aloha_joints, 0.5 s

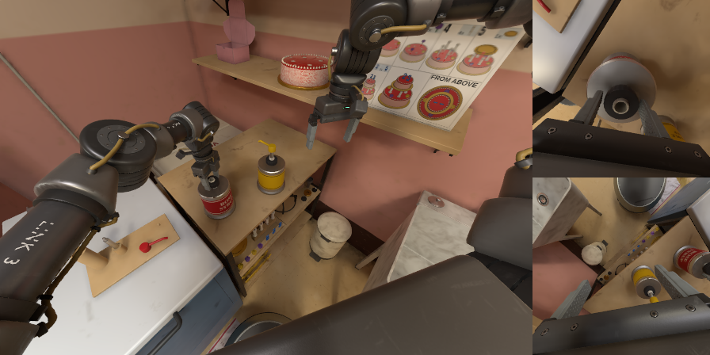R joints 139 38 -126 110 -75 34 154, 481 -315 413, 0 0 -100, 0 100 0, 110. L joints 94 -12 -124 36 -71 30 18, 652 48 176, 0 0 -100, 83 -55 0, 62. Torso joints 879. Camera 127 -23 706, 66 -20 -73, -29 -96 0
[1.637, -0.210, -2.164, 0.624, -1.246, 0.523, 0.314, 0.56, 2.422, 0.658, -2.202, 1.913, -1.308, 0.588, 2.692, 1.00, 0.879]

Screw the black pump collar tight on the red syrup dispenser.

[1.634, -0.209, -2.159, 0.621, -1.247, 0.520, 1.394, 0.47, 2.420, 0.659, -2.202, 1.914, -1.306, 0.586, 2.693, 1.00, 0.881]
